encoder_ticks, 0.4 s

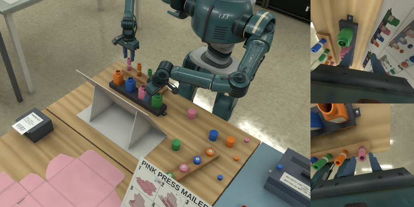R joints 89 95 -113 132 -107 72 39, 272 -374 957, 0 1 -100, 1 -100 -1, 39. L joints 76 15 -85 86 -97 71 -21, 466 -59 998, 0 -34 -94, 100 0 0, 52. Torso joints 496. Base. Camera 1342 638 2050, -57 -43 -70, -64 77 4
3059,3133,760,3548,835,2863,2489,39,2910,2216,1079,3024,943,2857,1814,52,496,0,0,2048

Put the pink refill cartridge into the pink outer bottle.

3058,3132,759,3548,835,2862,2488,0,2909,2216,1079,3023,943,2856,1814,52,496,0,0,2048
